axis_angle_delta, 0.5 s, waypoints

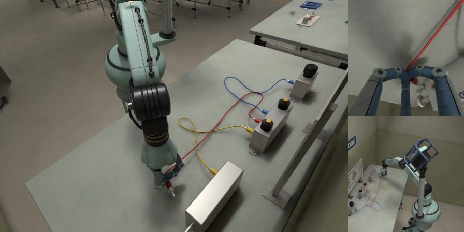R 661 -143 899, 20 -7 -98, 86 48 14, 0, tips 0 1 131, 9 7 131, -7 3 131. Camera 941 -205 1430, -66 26 -71, 42 90 -6

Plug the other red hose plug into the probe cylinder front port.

position: 3.2 0.3 -0.9; rotation: 0.11 -0.34 0.94 22.9; gripper: 1.1; thumb: 0.0 1.5 -1.3; index: -1.9 -1.3 -1.7; middle: 1.9 -1.0 -1.9
